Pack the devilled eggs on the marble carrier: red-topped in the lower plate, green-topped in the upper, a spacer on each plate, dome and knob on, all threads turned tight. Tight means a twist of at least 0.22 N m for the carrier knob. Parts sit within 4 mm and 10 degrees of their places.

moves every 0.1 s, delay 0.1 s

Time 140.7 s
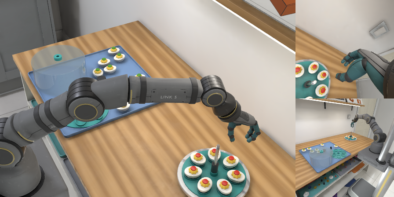C539 R566703455500600500599500510033t512517605i520562605m506563606e462657442

R492500505t500498500i500502500m500501500
R482500512
R468501521501500500500i500501500
R458502527
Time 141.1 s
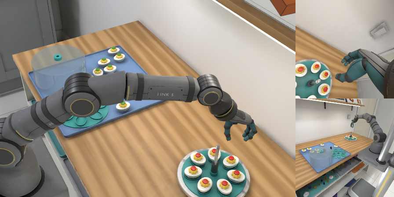C539 R563703458500600500599500510036t512515605i520564605m506563606e460654442

R449504532502500501500
R445505536503500501500
R443507537503500501500
R442508537503500501500
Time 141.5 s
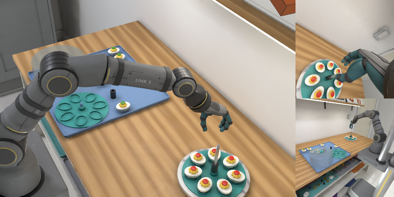C539 R546704469500600503600500510036t512515605i520564605m506563606e447640445

R442510537503500501500
R442510537504500501500
R443511537504500501500
R443511537504500502500
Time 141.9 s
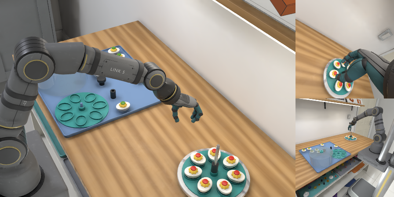C539 R526707482500600507600499510036t512515605i520564605m506563606e434632448

R443512537503500502500
R443512537503500501500
R444513537503500501500
R444513537504500501500
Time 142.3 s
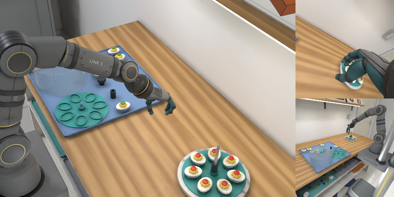C539 R507711494499599511600500510036t512515605i520564605m506563606e423628449

R444514537504500501500
R444515538504500501500
R444515538504500501500
R444516537504501501500
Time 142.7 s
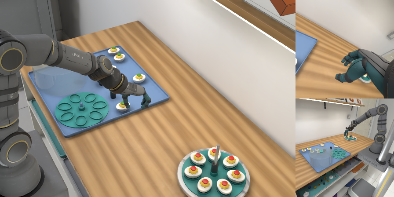C539 R487716507499599515599500510036t512515605i520564605m506563606e416627449

R444517536504501501500
R444518535504500501500
R445519535505500501500
R445520535505500501500
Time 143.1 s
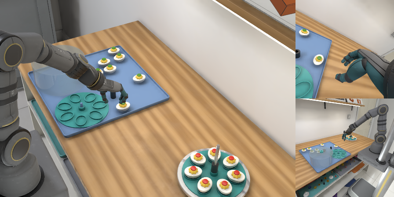C539 R468722520498598519600500510036t512515605i520564605m506563606e414627451

R446522535505500501500
R447523535505500501500
R450525533505500501500
R455527529504500501500e501514533
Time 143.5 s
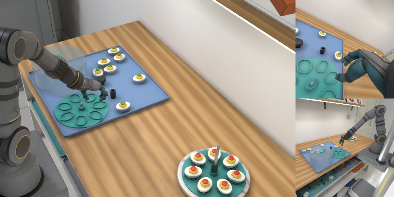C539 R449730532498597524600500509036t512515605i520564605m506563606e413629459

R465527522504500501500
R477525515
R488517508
R495509503501500500500
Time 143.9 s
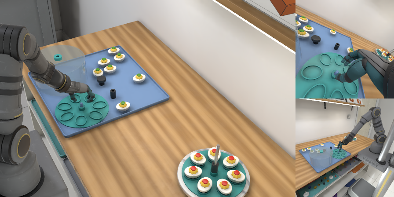C539 R438739540497596528600500509036t512515605i520564605m506563606e413634470

hold
hold
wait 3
R502499499
R502499498
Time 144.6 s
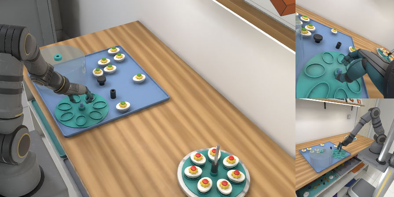C539 R437740540497596529600500509036t512515605i520564605m506563606e413635472

hold
hold
hold
R501504500
R501510500501500500500
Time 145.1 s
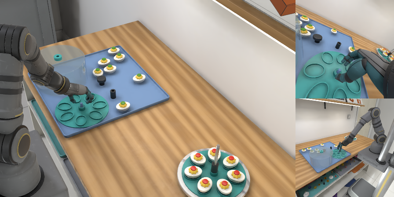C539 R437740540497596529600500509036t512515605i520564605m506563606e413635472

R501514501
R501516500
R501515500
R501513499
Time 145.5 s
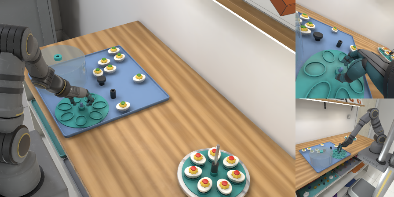C539 R437744540498596529600500509036t512515605i520564605m506563606e414637475

R501508499
R501504499
hold
hold
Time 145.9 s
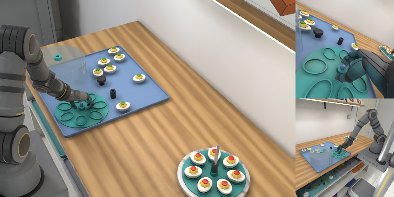C539 R437747540497596529600500509036t512515605i520564605m506563606e414639477

hold
Rt500506500i500495500m500494500
hold
Ri500495500m500494500
Rt500505500i500495500m500494500
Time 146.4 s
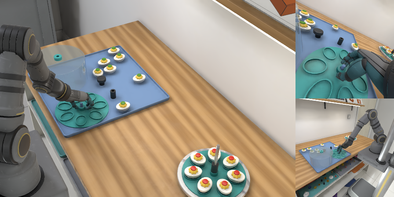C539 R437748540498596529600500509027t512520605i520559605m506558606e414639477

Rt500505500i500495500m500494500
Rt500502500i500495500m500494500
Rt500499500i500494500m500500499
R500500500t501508498i499497499m499496498
Rt502517495i499495498m499493497
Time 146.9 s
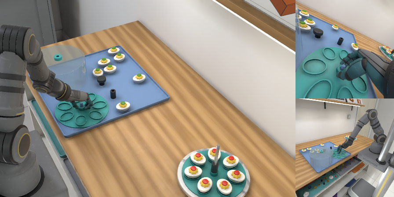C539 R438747540498596529600500509021t512520605i521554606m506554606e414639477

Rt502523492i498492496m499490496
R501496500t502521493i498491497
R501491499i498490497m500490496
R501480499
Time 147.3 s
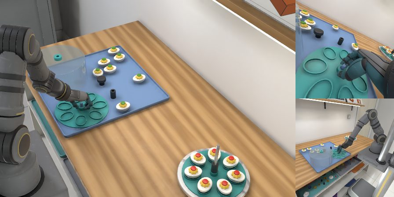C539 R437747540498596529600500509018t512524604i520555605m505553605e414639477

R501469499i499489497
R505460496500502500500t502517495i499491498m500491497
R514456490500505500500t502519494i499490497m500490496
R525457482500508500500t502520493
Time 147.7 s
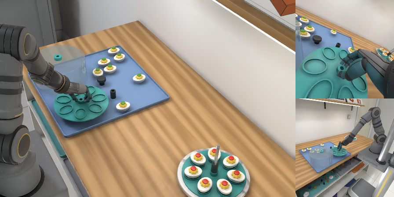C539 R438737540498596529600500508018t512523604i520554606m505553605e413635471

R536461475500511501500
R544466469500512501500
R549470465500513500500
R552474465500512500500
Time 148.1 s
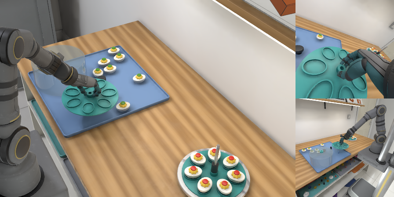C539 R450724531501595530600500496018t512524604i520554605m506553605e412629459

R554477466500512500500
R556479468500512500500
R557481469500512500500
R557483468499511500500
